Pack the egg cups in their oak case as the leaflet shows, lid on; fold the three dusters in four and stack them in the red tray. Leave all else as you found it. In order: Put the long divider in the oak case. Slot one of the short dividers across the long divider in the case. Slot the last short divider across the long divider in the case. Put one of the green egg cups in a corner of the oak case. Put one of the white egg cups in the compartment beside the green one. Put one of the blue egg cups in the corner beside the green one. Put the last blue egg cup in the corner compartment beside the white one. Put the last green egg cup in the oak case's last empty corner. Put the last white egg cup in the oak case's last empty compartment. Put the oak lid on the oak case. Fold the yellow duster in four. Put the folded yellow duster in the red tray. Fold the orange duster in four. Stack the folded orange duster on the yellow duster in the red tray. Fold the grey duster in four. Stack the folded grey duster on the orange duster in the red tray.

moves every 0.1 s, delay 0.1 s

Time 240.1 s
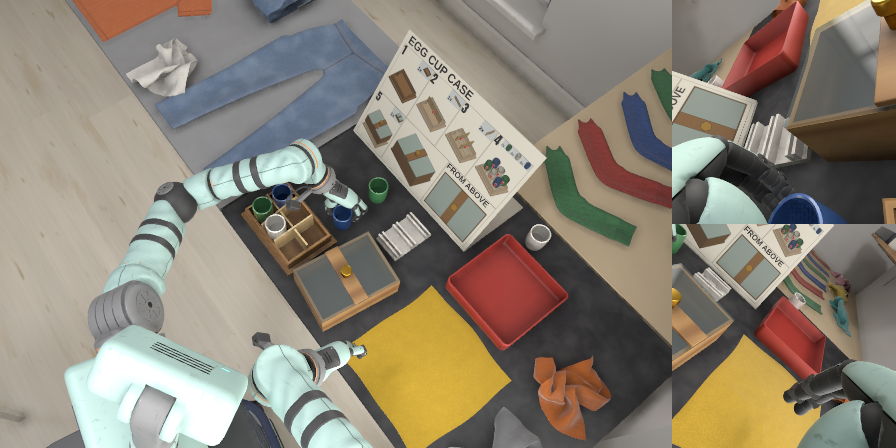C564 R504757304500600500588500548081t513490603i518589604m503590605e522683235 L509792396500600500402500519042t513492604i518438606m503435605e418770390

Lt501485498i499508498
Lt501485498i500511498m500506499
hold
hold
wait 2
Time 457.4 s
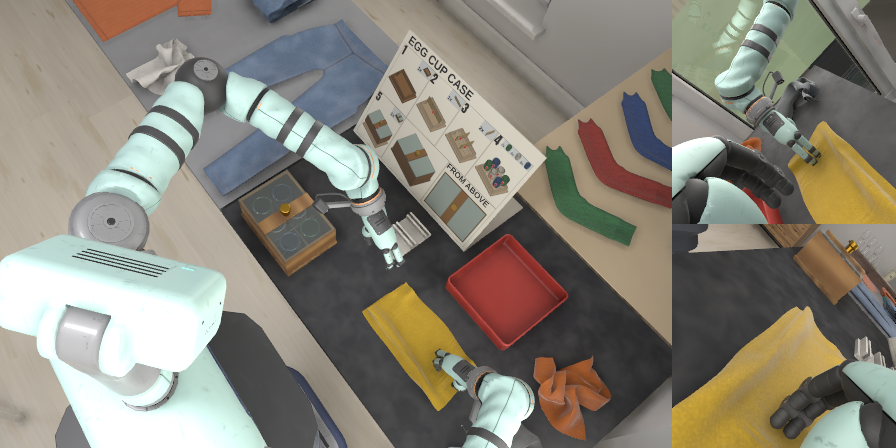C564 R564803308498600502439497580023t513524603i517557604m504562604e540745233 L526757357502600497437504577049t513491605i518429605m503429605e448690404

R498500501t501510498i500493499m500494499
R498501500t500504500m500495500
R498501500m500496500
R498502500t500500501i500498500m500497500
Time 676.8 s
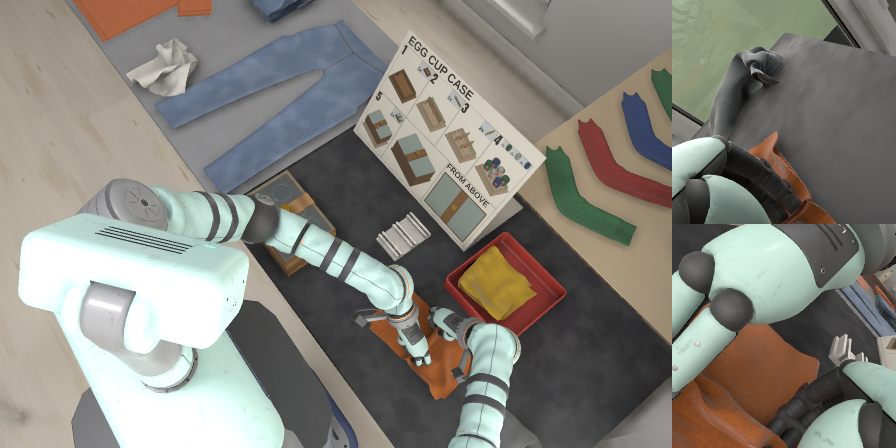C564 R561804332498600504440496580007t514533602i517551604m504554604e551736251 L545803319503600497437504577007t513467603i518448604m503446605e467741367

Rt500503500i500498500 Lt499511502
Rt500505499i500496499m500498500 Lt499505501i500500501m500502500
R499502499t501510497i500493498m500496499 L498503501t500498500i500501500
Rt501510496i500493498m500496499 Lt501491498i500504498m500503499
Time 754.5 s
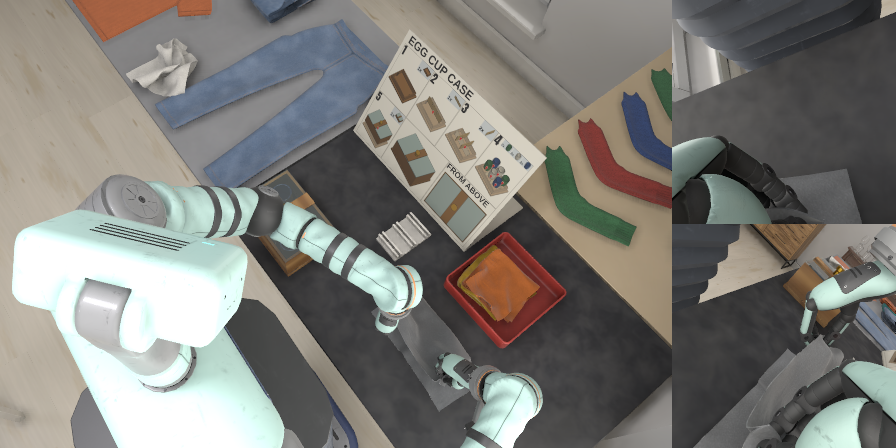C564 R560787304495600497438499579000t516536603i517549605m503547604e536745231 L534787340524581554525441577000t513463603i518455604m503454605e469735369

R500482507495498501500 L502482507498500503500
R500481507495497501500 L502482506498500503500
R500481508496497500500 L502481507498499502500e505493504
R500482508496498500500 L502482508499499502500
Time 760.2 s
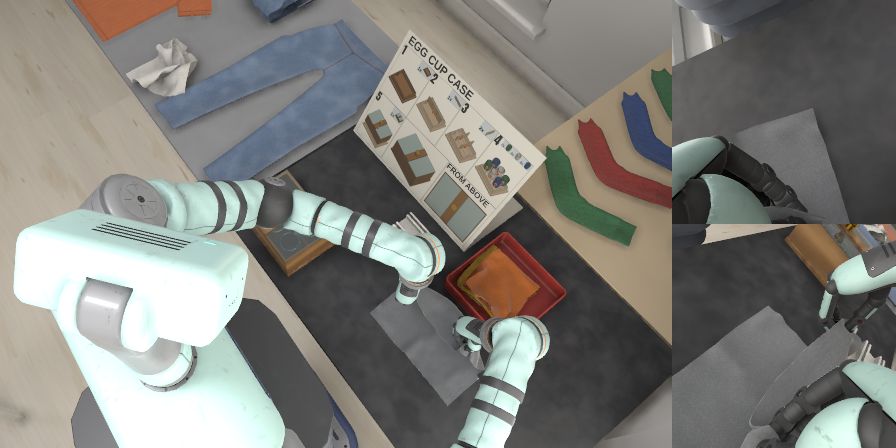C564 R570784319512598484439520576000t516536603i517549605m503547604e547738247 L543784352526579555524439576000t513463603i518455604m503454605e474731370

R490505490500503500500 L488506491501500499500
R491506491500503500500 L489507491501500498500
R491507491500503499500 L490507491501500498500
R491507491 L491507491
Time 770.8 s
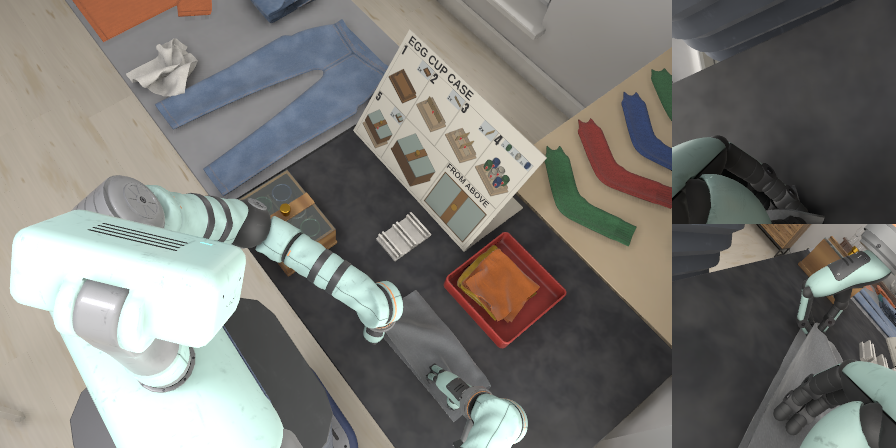C564 R560803300498600503443496582047t513510604i518569605m503569605e532747226 L529802338529577557523437574000t513463603i518454604m503454605e463741365

L501496494
L502498491
L502499490
L502501492
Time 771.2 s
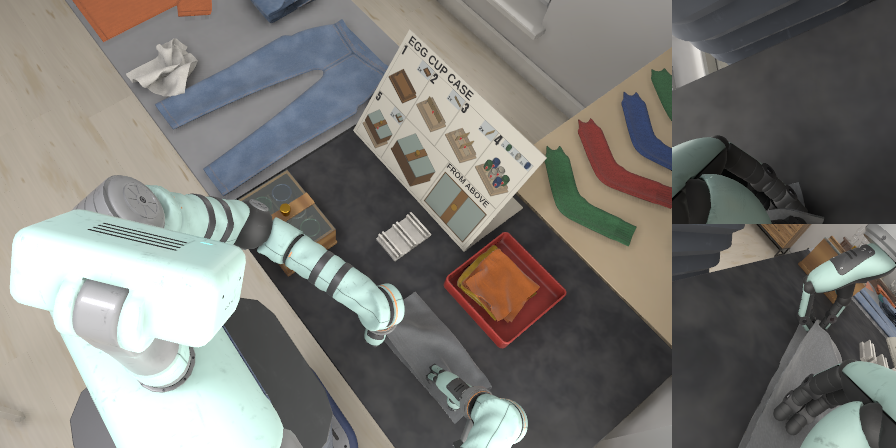C564 R560803300498600503443496582049t513507604i518569605m503569605e532747226 L530801336529577557523436574000t513463603i518455604m503454605e464741364

Rt501498500 L501502495
Rt501499500 L500502498
L499502499
Rt501500500 L499501500
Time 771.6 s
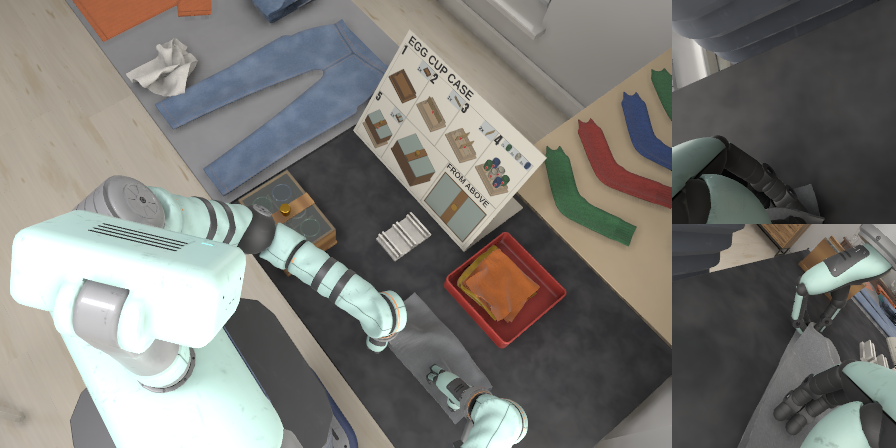C564 R560803300498600503443496582050t513507604i518569605m503569605e532747226 L531802334529577557523436574000t513463603i518455604m503454605e465741362

hold
Rt500501500
R499499500t500501500
Rt500502501
hold
R499500500t501503500 L499499500
hold
R499500500
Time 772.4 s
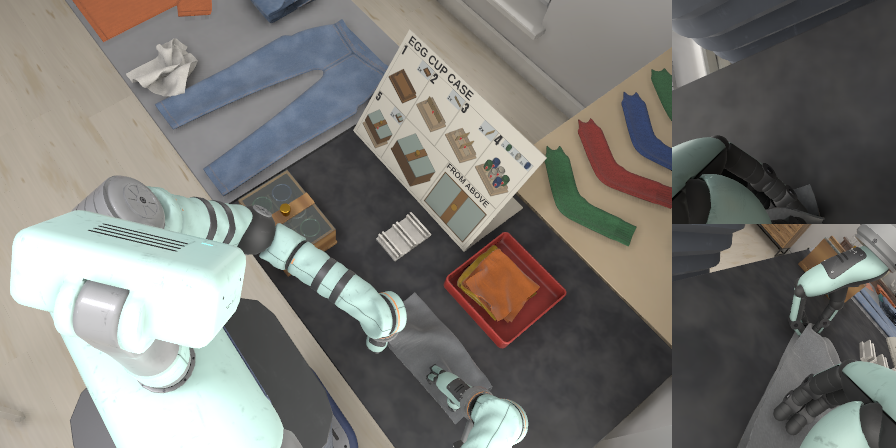C564 R560803299498600503443497582048t513508604i518569605m503569605e532747226 L531802334529577557523436574000t513463603i518455604m503454605e465742362

R499499500t501503500
L499500500
Rt500503500
R499500500 L499499500
R500500498
R500499498
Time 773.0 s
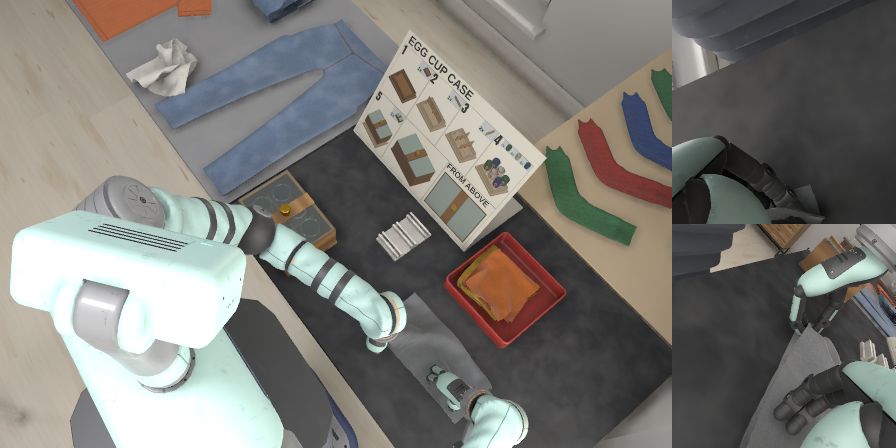C564 R560803299498600503443496582047t513509604i518569605m503569605e532747225 L531803333529577557523436574000t513463603i518455604m503454604e465742361

R500499498t501502500
R500500497t501501500
R500500497t501500500
R500499497t501498500
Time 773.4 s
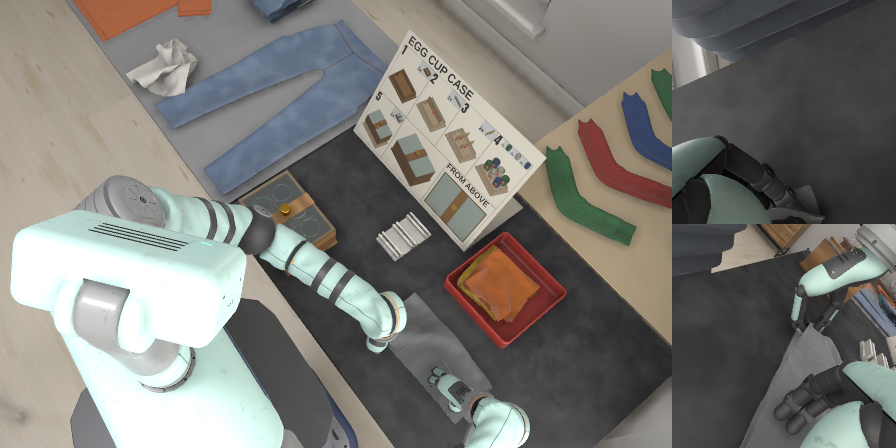C564 R561803298498600503443496582043t512513604i518569605m503569605e532747225 L531803333529577557523437574000t513463603i518455604m503454604e465742361

R500500497
R500500497t501496501
R500500497
R501500497t501495501
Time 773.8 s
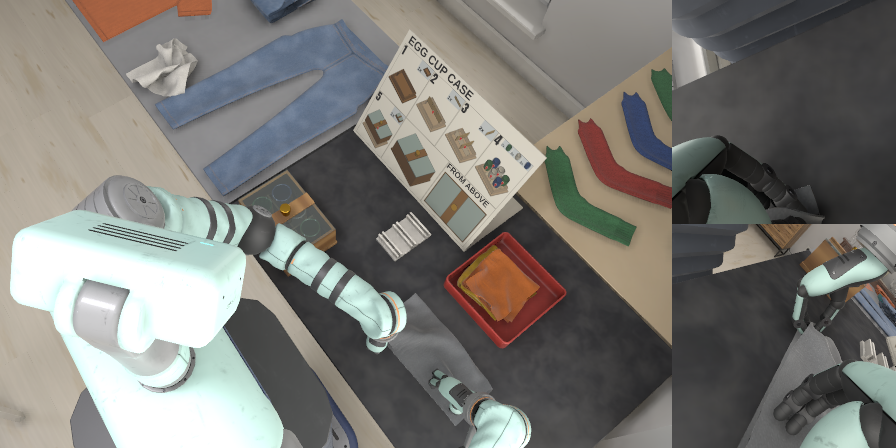C564 R561803297498600503443496582043t513513605i518569605m503569605e532747224 L531803333529577557523437574000t513463603i518455604m503454604e465742361

R501500496t501494500
Rt500493500
R500500497t500493500
R500500497t500493500
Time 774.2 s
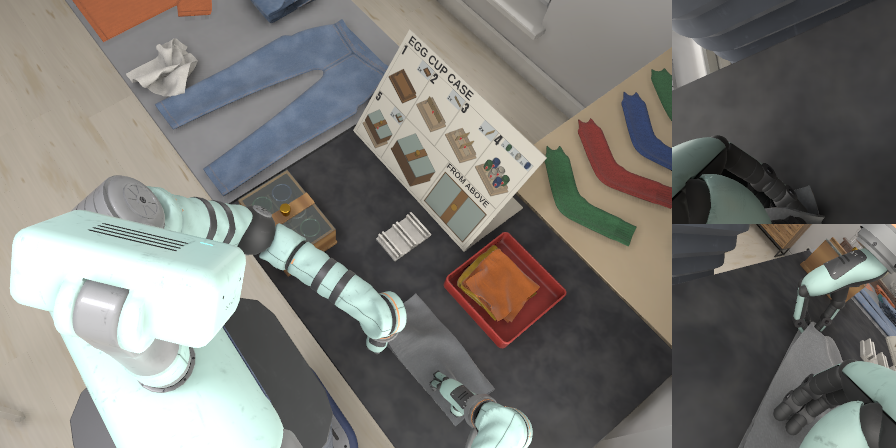C564 R562803296498600503443496582045t513511605i518569605m503569605e532746223 L531803333529577557523437574000t513463603i518455604m503454604e465742361

hold
Rt500494500
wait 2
L499496501500499500500t502489496i499508497m501503499
L498493501t501497499i500503499m501500500
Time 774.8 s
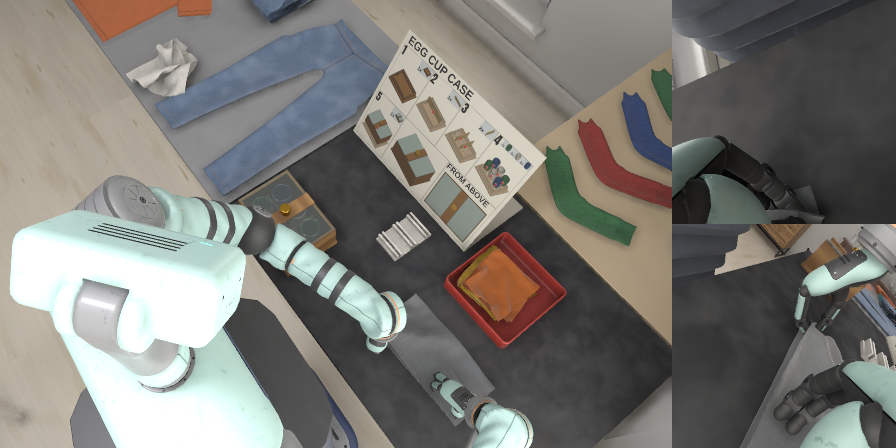C564 R562803296498600503443496582047t513509605i518569605m503569605e532746223 L531803333529577557523437574000t513463603i518455604m503454604e465742361

L498493500t500508501i500495500m500495500
L497494499t500508501i500496500m500497500
L496495498t500514501i500491500m500491500
L495496498t500507501i500496501m500497500
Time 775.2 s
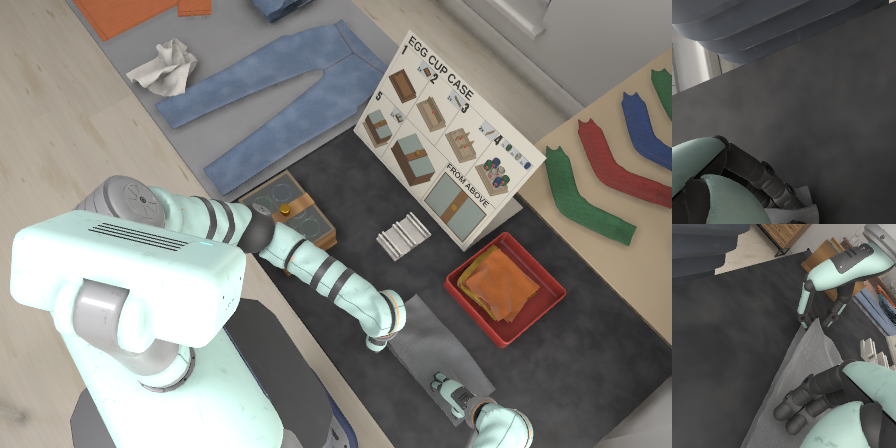C564 R562803296498600503443496582048t513508605i518569605m503569605e532746223 L530800333529577557522437574004t513468603i518451604m504451605e465741362

L494497497t500509501i500493501m500493501
Rt500498500 L492497495t500503500i500497500m500497500
R499498500 L490496494500500501500t500506500i500494500m500494500
R499495500t500499500 L489495493t500501500i500499500m500499500
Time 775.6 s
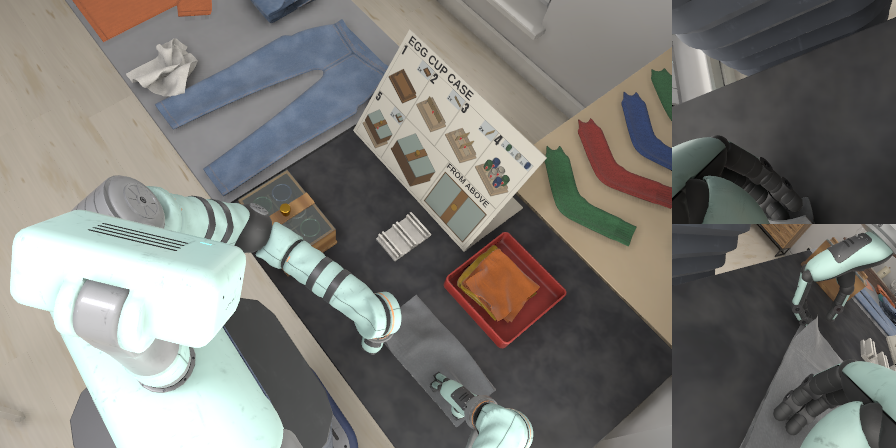C564 R562803296498600503443496582049t513507605i518569605m503569605e532746223 L528799332529577557522437574021t513477605i518444605m504444605e463742363

R499489500t501500500 L489492493t500505500i500495500m500495500
R499484500t500502500 L491488494t500502500i500498500m500498500
R501483502t500503500 L496484494t500506500i500494500m500494500
R504484504 L500483495499499500500t500502500i500498500m500498500
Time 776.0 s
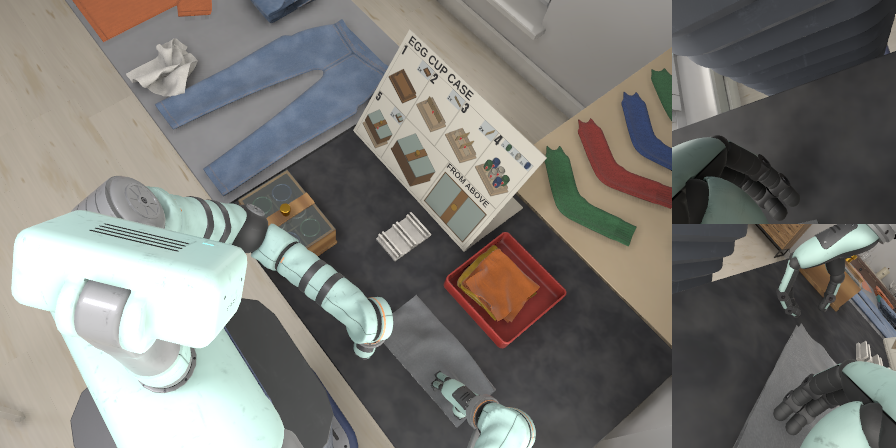C564 R562798295498600503443496582049t513507605i518569605m503569605e534745221 L523795329528577557523437574029t513481604i518440605m504440605e462743363

R506488508t500503500i500497500m500499500 L505487495496495500500t500504500i500496500m500496500
R508492512t500507500i500494500m500497500 L508492495493491500500i500498500m500498500
R509495514t500501500i500499500m500500499 L509494495492490499500t500504500i500497500m500497500
R509496514500499500500i500502500m500501500 L509494495492489499500
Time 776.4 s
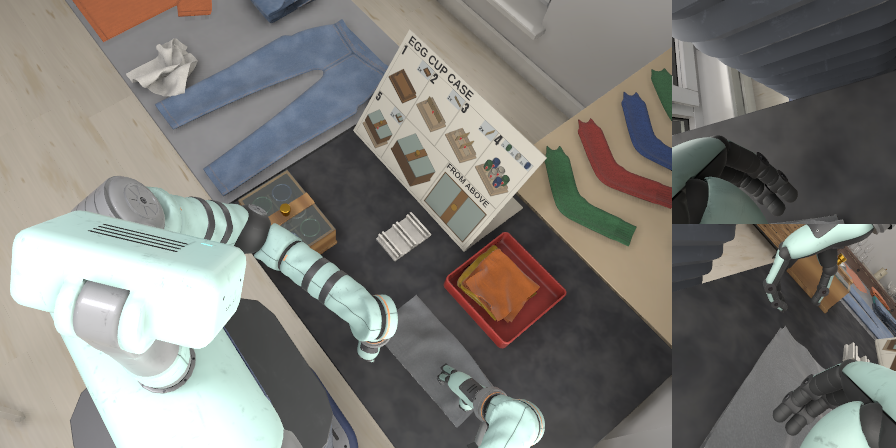C564 R565794299498600503443496582044t513510605i518567605m503568606e537744224 L526791326524580555517441579036t512485604i518436605m504436605e463742362

R508496514 L508495495492489500500i500498500m500498500
R507496513t500499500 L508497495491489500500
R505496513 L509497495491489499500
R504496513500499499500m500499500 L509497495491489499500
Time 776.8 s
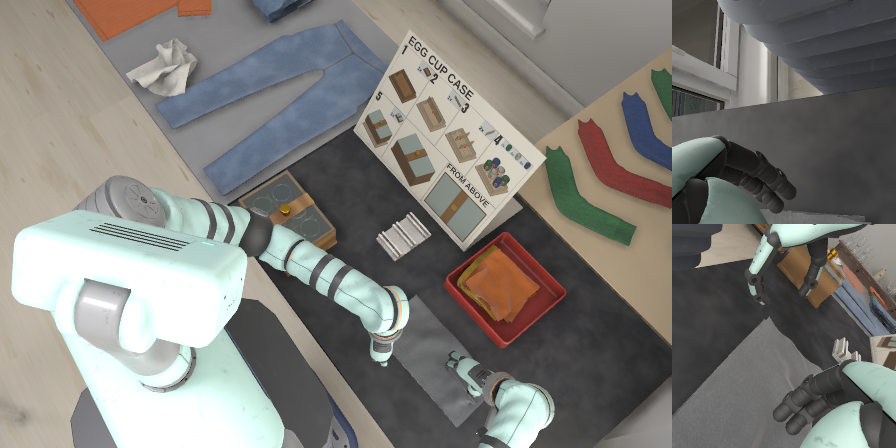C564 R569793305497600503442496581046t513510605i518568605m503569605e541742230 L530790324516587547503452588041t512487604i518434605m504434605e464742361

R503498512 L509497495492489499500
R502498511t500501500i500499500 L509498495492489499500
R501498511 L509498495491489499500
R500498510 L508498494491489499500
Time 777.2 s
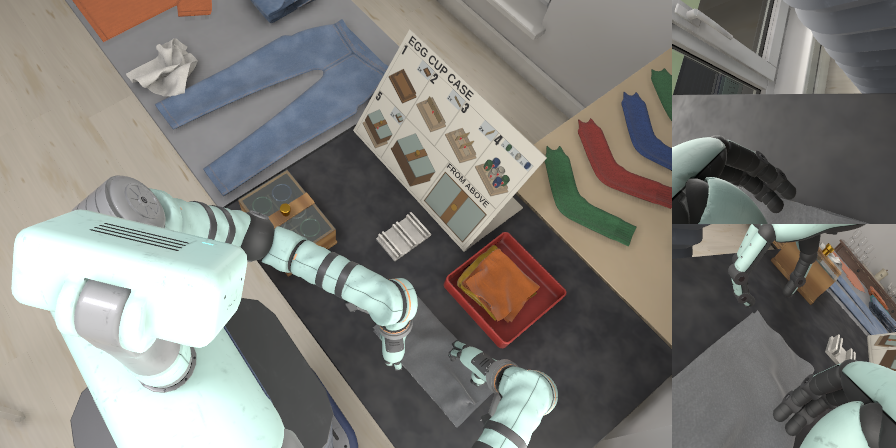C564 R571793310498600503441496581045t513510605i518568605m503568605e543741236 L534789321509592538487464592041t512487604i518434605m504433605e465743359

R498498509 L508499494492489499500
R497498509500499500500t500501500i500499500m500499500 L509500495492490499500
R496499509 L509501495491490499500e502500498
R495500509 L509502494491489499500e502498501
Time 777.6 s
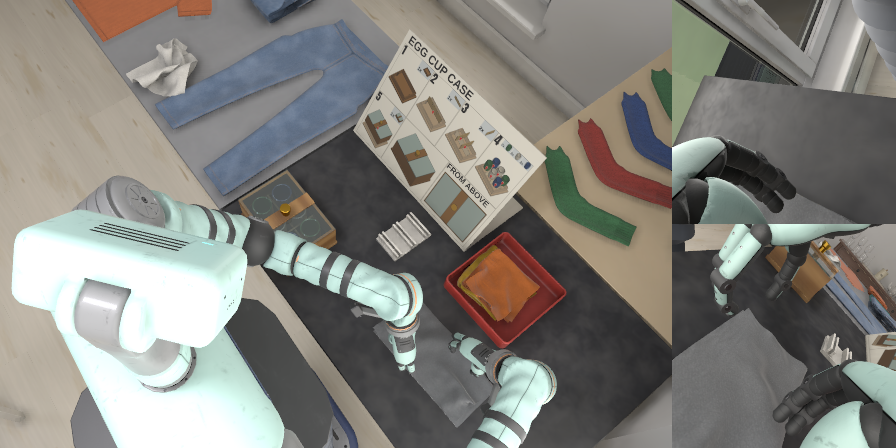C564 R571793314498600503441496580044t513511605i518568605m503568605e544741240 L539790319505596526471476593041t512487604i518434605m504433605e465743356

R495501509 L509503494491489499500e502499498
R495501509 L509504494492489499500
R495502510 L509505494492489499500
R495502509500499500500 L509505494491489499500
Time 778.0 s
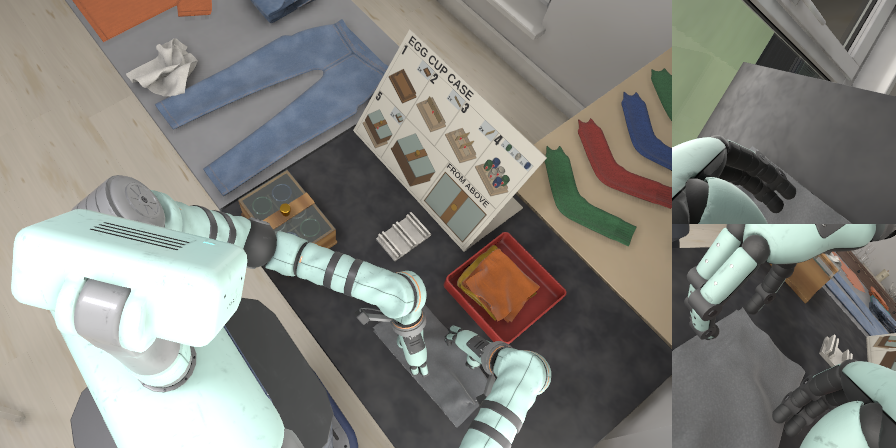C564 R569794319498600503440496580043t513512605i518567605m503567605e543741243 L543792315502599514455488589041t512488604i518434605m504433605e466743355

R495503509 L510506494491489499500
R495503509 L510507494492489499500
R495502507 L507505495494492499500
R496501505 L504503497496495499500
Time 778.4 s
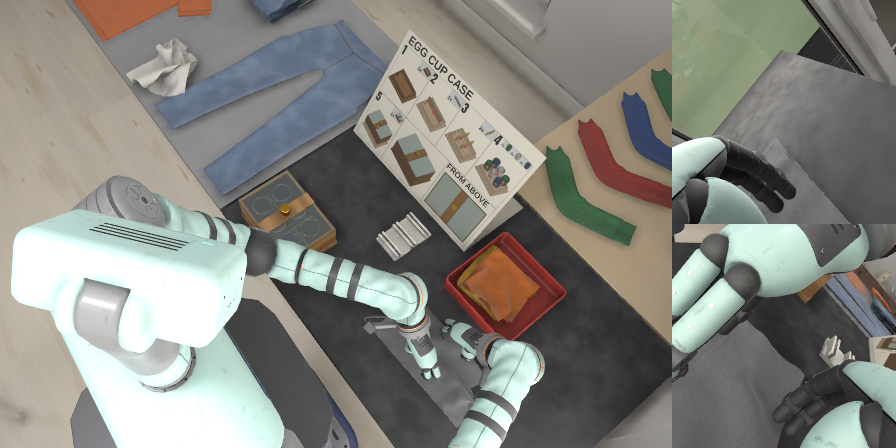C564 R567796323497600503440496580043t513512605i518567605m503567605e542741247 L548796312501600500440501580041t512488604i518434605m504433605e466744350

L501501498498497500500
hold
L499498500
hold
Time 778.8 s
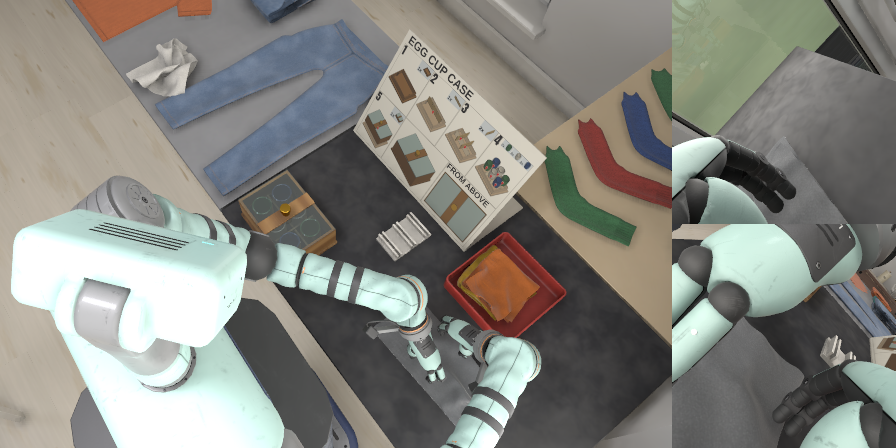C564 R566797324497600503440496580043t513512605i518567605m503567605e542741248 L549796311501600497437503577041t512488604i518434605m504433605e466744350

hold
hold
hold
L499498499
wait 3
R499502500 L499502501
R499505499 L498506501499500499500
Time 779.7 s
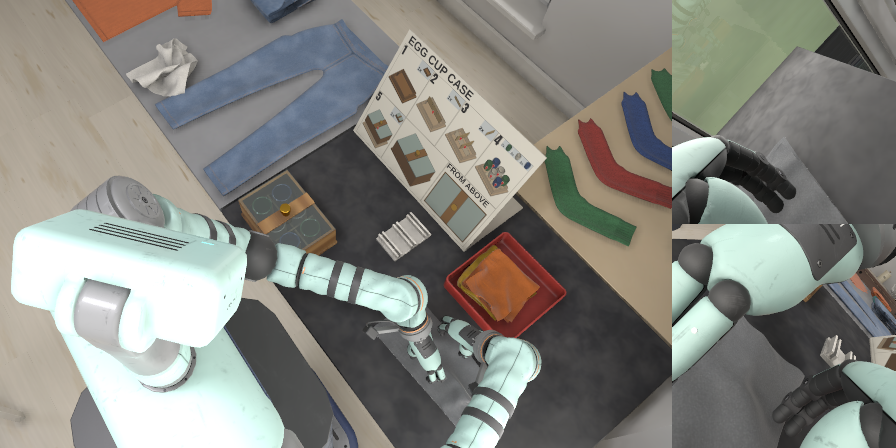C564 R566797324497600503440496580043t513512605i518567605m503567605e542741248 L549796311501600497437503577041t512488604i518434605m504433605e466744350

R498506499 L497507501
R498506499500500499500 L497507501e500500504
R498506499 L497507501e502498506
R498505499 L498506502e502498505
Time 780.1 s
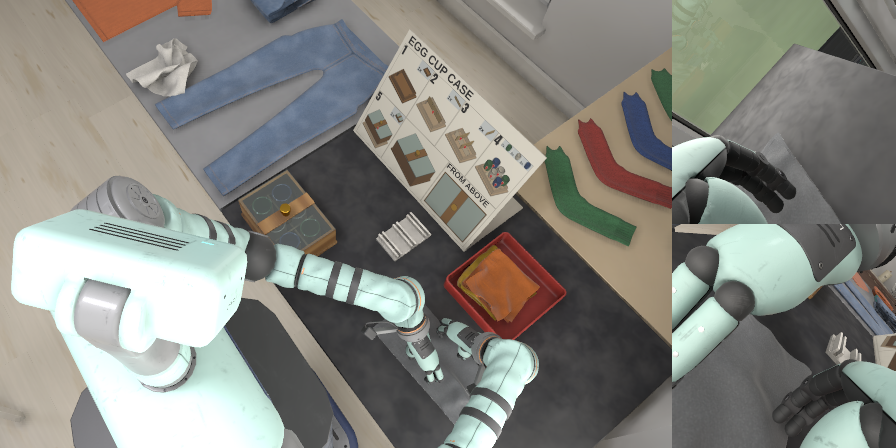C564 R566800323498600503440496580043t513512605i518567605m503567605e541742249 L549800311502600497437504577041t512488604i518434605m504433605e466745350

R499502500 Le501499503
R499500500 L499500500
hold
hold
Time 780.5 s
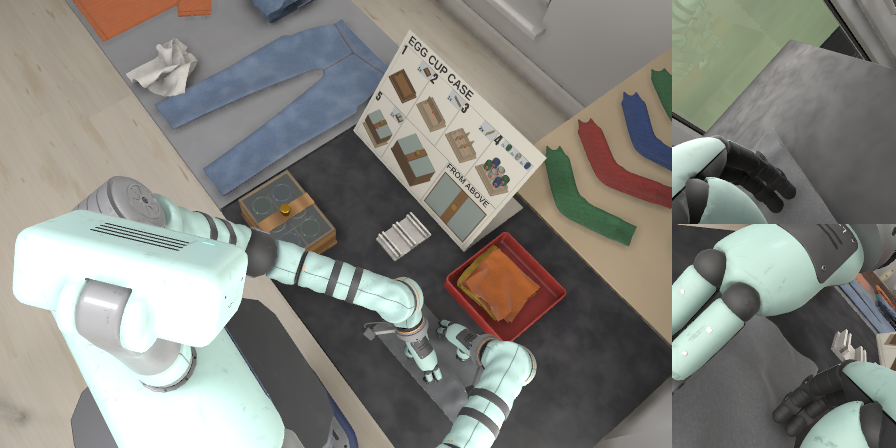C564 R566802323498600503440497580043t513512605i518567605m503567605e541742249 L549802312502600497437504577041t512488604i518434605m504433605e466744351

hold
R499500500 L498499500
R499501500 L498500500
R499501500 L499500500
R498501500 L499500500
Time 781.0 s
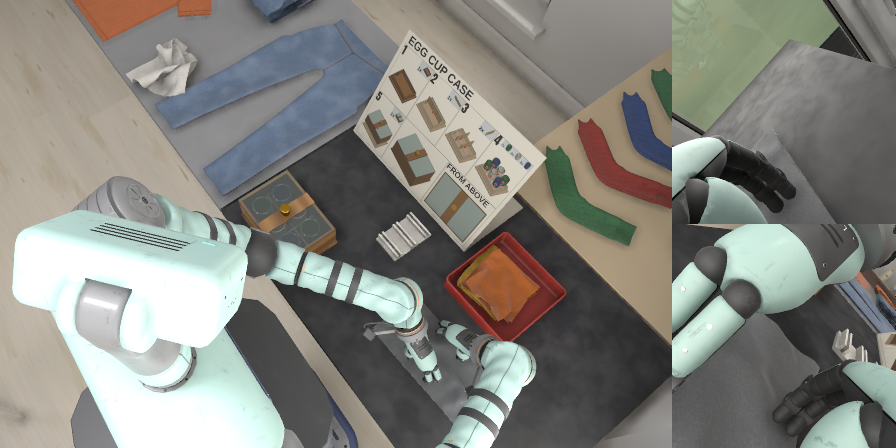C564 R566802323498600503440497580043t513512605i518567605m503567605e541742249 L549802312502600497437504577041t512488604i518434605m504433605e466745351

R498501500 L499500500
R499501500t500502500i500498500m500498500 L499500500t500499500
R499502500t501506499i500496499 Lt501495500i500503500m500502500
Rt501513498i500492499m500495499 L499500500t500499500i500502500
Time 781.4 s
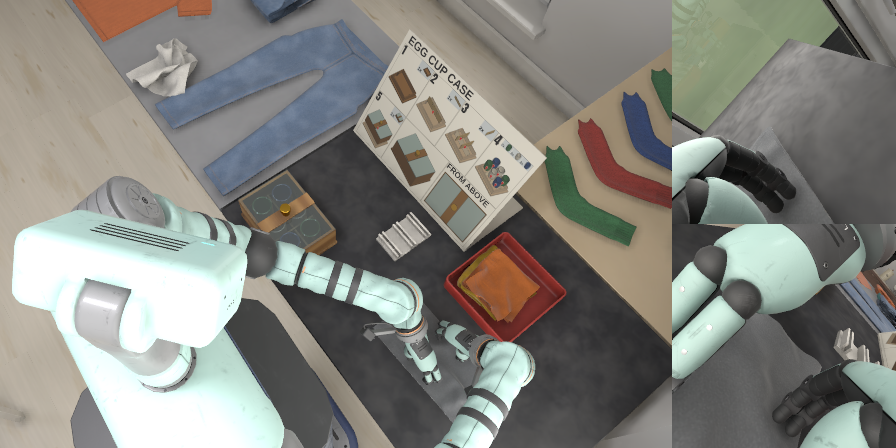C564 R566803323498600503440497580042t513512605i518566605m503566605e541742250 L549803312502600497437504577041t512487604i518434605m504433605e466744351

Rt501519496i500489498m500494498 Lt500495500i500503500
R499502500t501517497i500490499m500494499 L500500500t500499500i500502500m500503500
Ri500493499m500495499 Lt500494499i500504499
Rt500502500i500498500 L499500500t501488498i500508499m500504499
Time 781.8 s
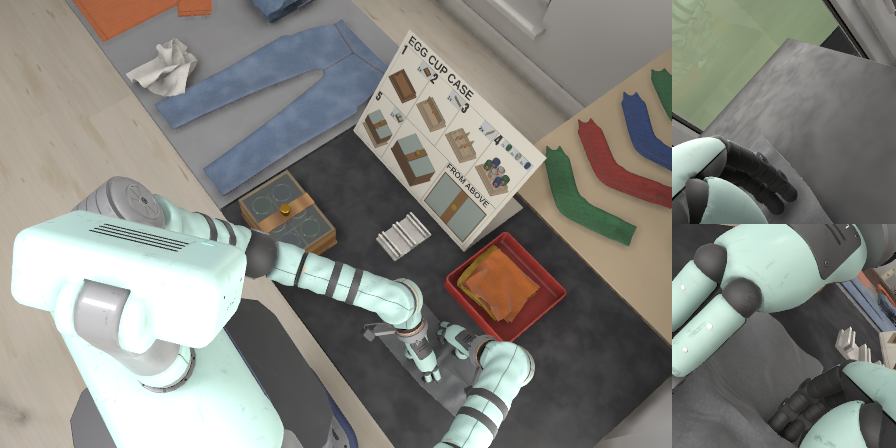C564 R566804323498600503440497580019t513527602i518556604m503561604e541742250 L549803312502600497437504577036t513484604i518436605m504436605e466744351

R499501499t500497502m500498501 L499501500500500499500t501486498i500509499m500504499
Rt500496502i500501501 Lt501491498i500505499
R499502499t499495502 Lt500497500i500502500m500503500
Rm500499501 L499500500t500502501
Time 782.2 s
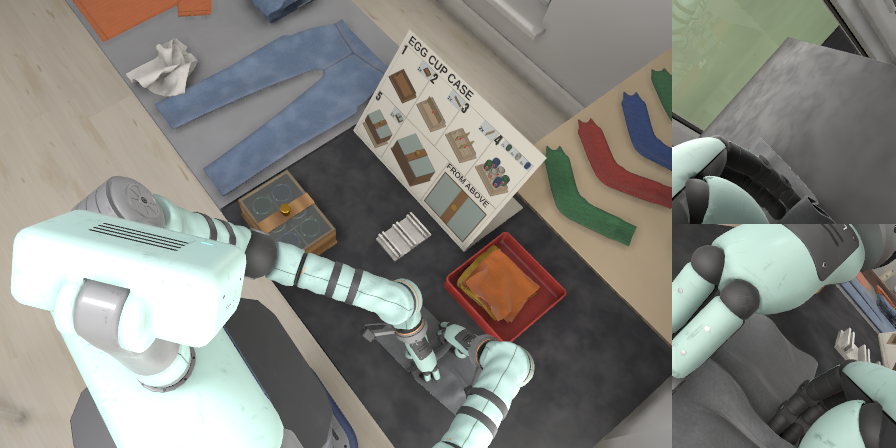C564 R566804324498600503440496580014t513529602i518554604m503558604e541742250 L549803312503600497437504577018t514473603i518445604m504440604e466745351

L499500500t499503502i500499501
Rt499495502i500502501 L499501500t499503501
R500502498 Lm500501500
hold
Rt500494501i500502500 Lt500505501i500499500m500500501
R500502499t500491501i500504500m500502500 Lt500508501i500496500m500498500
Rt500490501i500506500m500504500 Lt500509501i500495500m500497500
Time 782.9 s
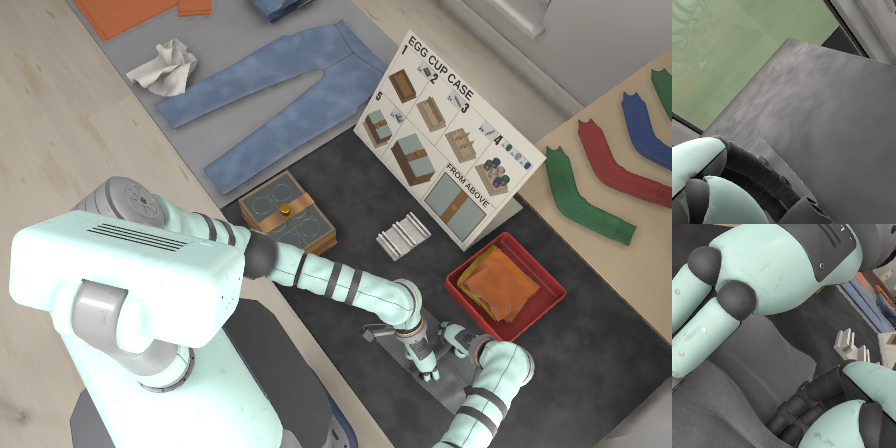C564 R566803324498600503440496580016t513528603i518555605m503557605e541742250 L549803312503600497437504577017t513473603i518444605m504442605e466745351

Rt499490502 Lt500510501i500495500m500497500
Rt499490502i500505501m500504501 L499502501t500510502i500496501
Ri500501501m500501501 Lt500506502i500500501m500501501
Ri500499501 Lt500499501i500502500m500501500
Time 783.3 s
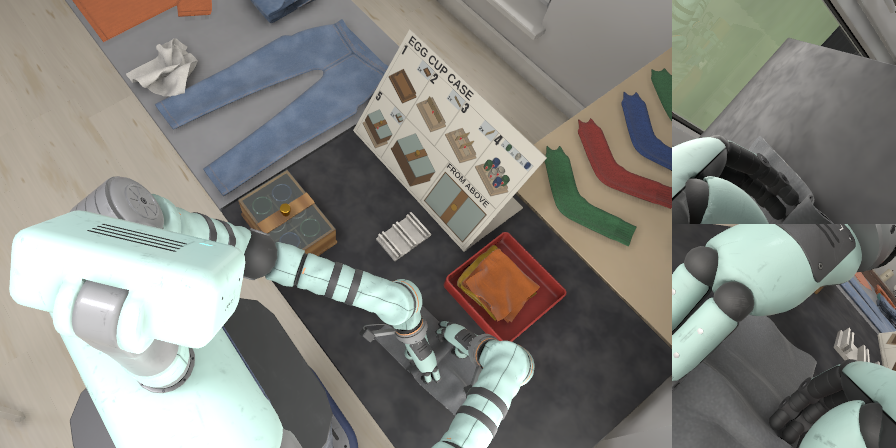C564 R566803324498600503440497580025t513523604i518561605m503561605e541742250 L549803312503600497437504577026t513478603i518439605m504439605e466744351

R500502498t500491501i500498500m500499500 L499502501t500493499i500506499m500503499
Ri500498500m500499500 Lt500490498i500507498m500504498
Rt500497501i500497500m500497500 Li500506499m500504499
Rt500504500i500495499m500498499 L499501500t501491498i500506499m500504500
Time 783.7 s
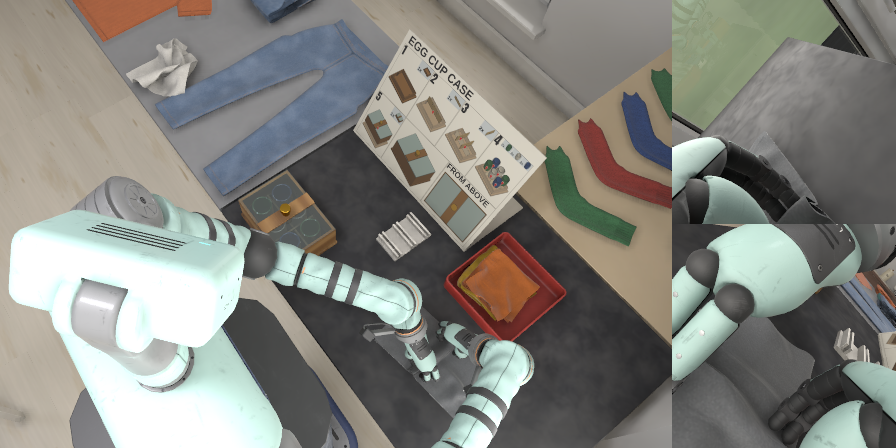C564 R566803324498600503440497580027t513520604i518559606m503560606e541742250 L549803312503600497437504577014t513471603i518445604m504443604e466744351

Rt501512498i500491498m500496499 Lt501495499m500503500
Rt501517496i500489497m500494498 Lt500499500i500502500
Rt501513497i500492498 L499501500t500502501m500501500
Rt501505499i500497500 Lt500504502i500499501
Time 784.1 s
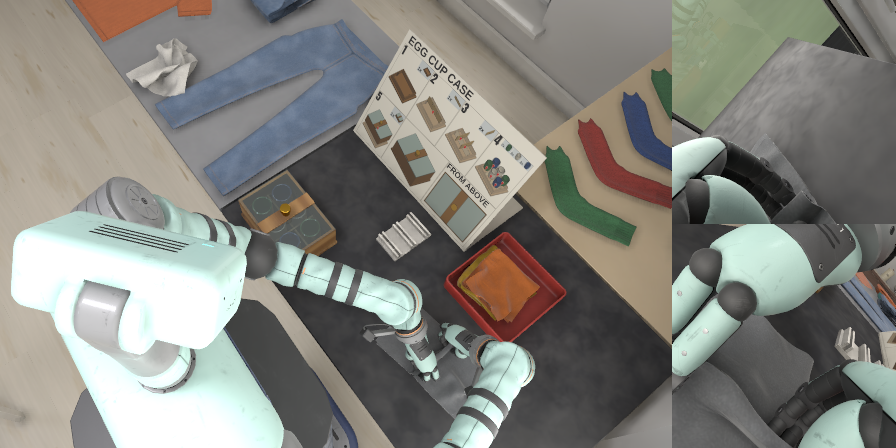C564 R566804323498600503440497580009t513531602i518551604m503555604e541742250 L549804312503600497437504577006t513467602i518449604m504446604e466745351

R498502500t500501500i500499500m500499500 L499502501t499504502i500498501m500500501
Rt500499500m500500501 Lt499505502
R499502499t500499500 L498502501
Rt500498501i500501501m500501501 Lt499506502i500497501
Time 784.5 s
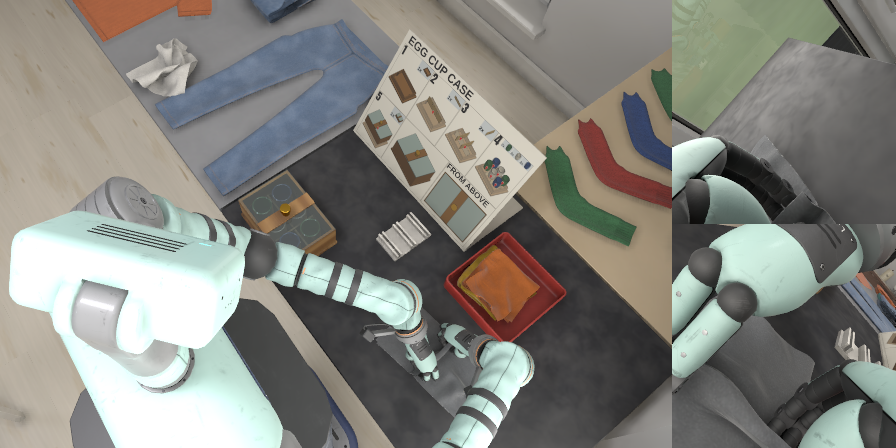C564 R566804323498600503440496580009t513530602i518551604m503553604e541742250 L549803312503600496437505577007t513467603i518448604m504446605e466744351

Rt500495502i500503501m500500501 L499502501i500498501
Rt500499501i500501501 Lt499507502
Rt501505499i500497499m500498500 Lt499507502i500499501
Rt501507498i500495498m500497499 Lt499508502
Rt501507498i500495498 Lt499506502i500500501m500502501
Rt501512496i499492498m500496499 Lt500501500i500501500m500501500
L498502501t501494498i500504498m500502499
Lt501491497i500506498m500503498
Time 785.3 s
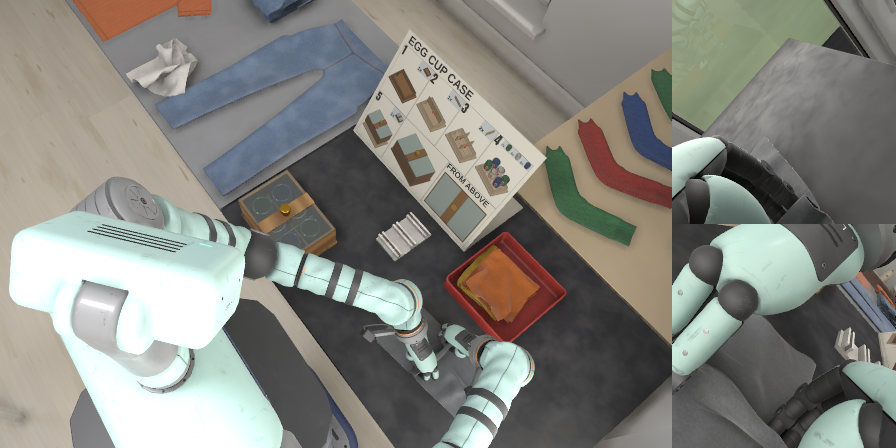C564 R566804323498600503440496580006t513532603i518550604m503550604e541742250 L549803312503600496437505577008t513469603i518449605m504448605e466744351

Rt502512496i500491497m500497499 Lt501491497i500506498m500503499
R500501499m500497499 L499501501t501488496i500508498m500504499
Li499508497
R499502499i499491497m500497499 L499502501m500504498
R499502499t502512496 Lt502488495i499509497m500505498
hold
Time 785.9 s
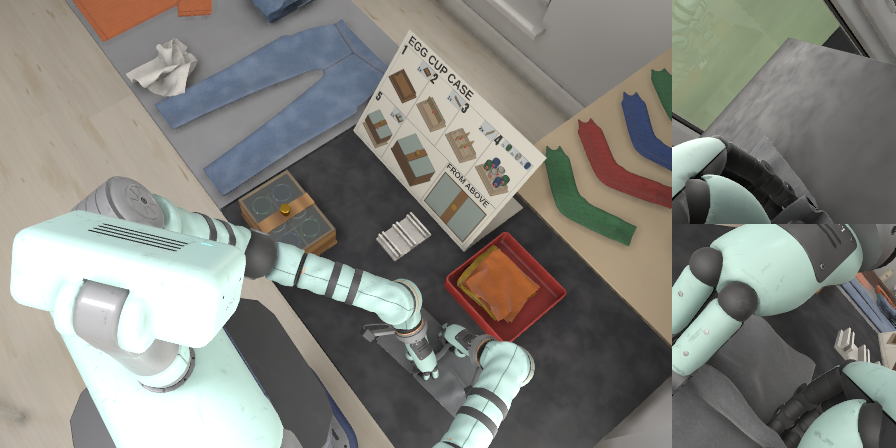C564 R566804324498600503440496580004t513532603i518549604m503549604e541742250 L549803312503600496437505577003t513465603i517451604m504449605e466745351

Rt502513495i499490497m501497499
hold
R500503499m500496499
hold
R500502499
hold
hold
Rt503514495
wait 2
Ri500490497
R500501499498500499500t503512496i500491497 L499501500502500501500t502490496i500508497m500504499
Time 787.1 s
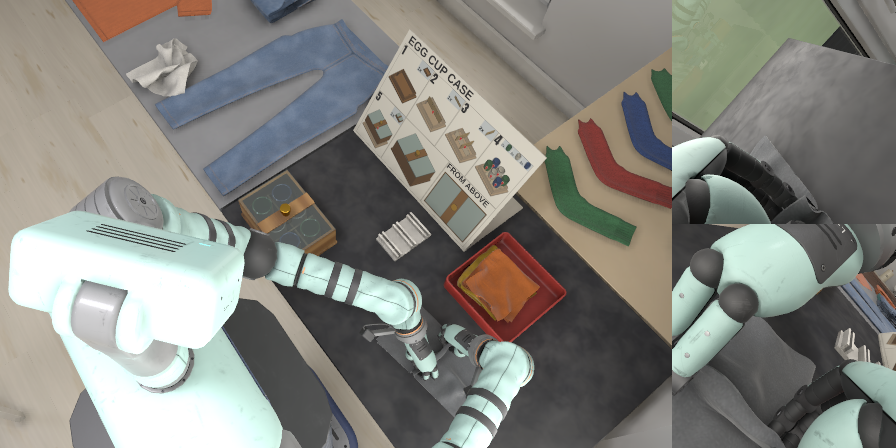C564 R566803323498600503440496580003t512533603i517549605m503548604e541742250 L549803312503600496437505577002t513465603i517451605m503449604e466744351

R500499500497500498500t502505499i500495499m501500500 L499499500504500503500t501497499i500504499m500502500
R499498500497500498500t501494501i500503500m500504501 L500498500504500503500t500506501i500498500m500499500
R499497501t501491502i500505501m500505502 L500499499502500502500t500509502i500496501m500498501e506495501
R498498501t501489501i500508501m500507501 L500499498t500511502i500493501m500495501e505495502
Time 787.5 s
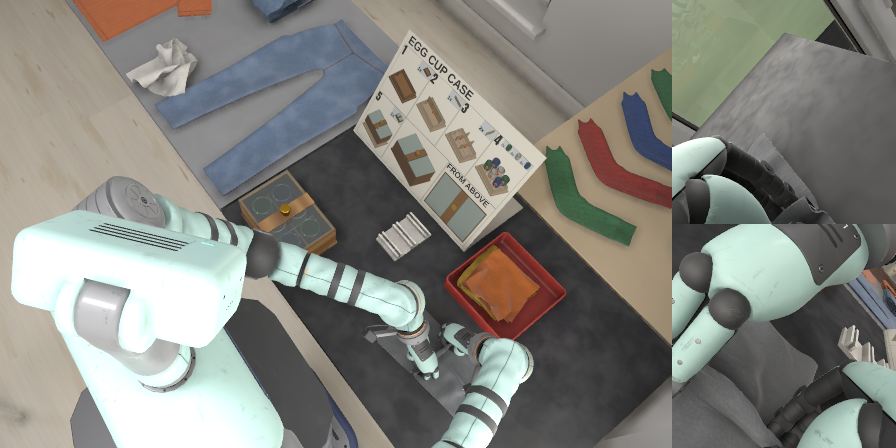C564 R566803324500600499439501580005t512532604i518549605m503550605e541742250 L549803312500600500437500577006t512468603i517451604m503449605e468743351

R497498502t500492501i500507501 L500498498t500509501i500493501
R497499502i500505500m500505500 L500499498t501509500i500491500m500495500
R497499502t500497500i500504500 L500499498i500493500
R497499502t500496500i500504500m500504500 L501499497t500505500i501492500m500496500
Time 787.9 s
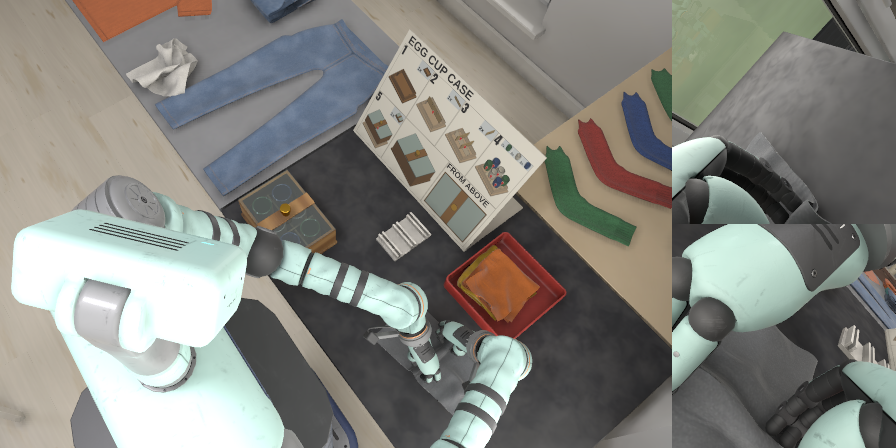C564 R565803324500600499439501580021t513523605i518556605m503556605e541742251 L549803311499600501437499577022t513479604i517444605m503444605e469742351

R498499502i500504500 L501499497i501493500m500496500e504497501
Rm500503500 Lt499500500e504497503
Lt500499500i500497501m500499500
R498498500 L499499500t500497500i500497501
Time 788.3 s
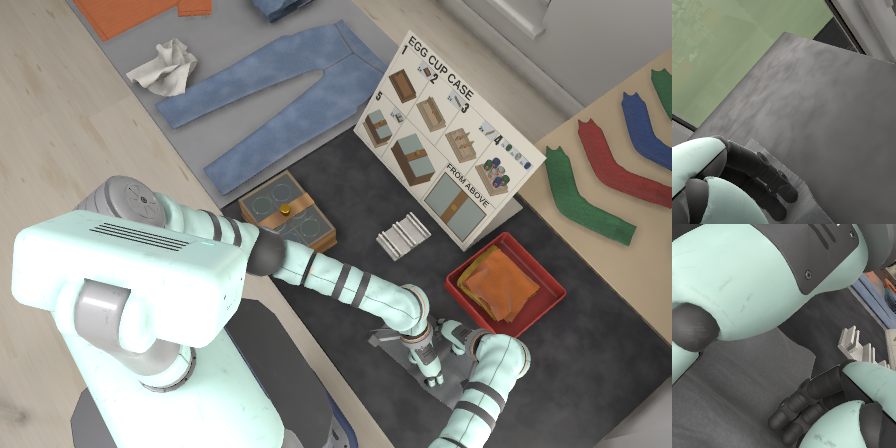C564 R565803325500600499440501580027t513520605i518559605m503559605e541742251 L550803310499600501437499577031t513482604i518437605m503440605e470742351

Lt500493499i499503500m500502500
R499499500 Lt501489498i499506499m500504499
Ri500499500 Lt501488498i500508499m500505499
Lt501493498i500505499
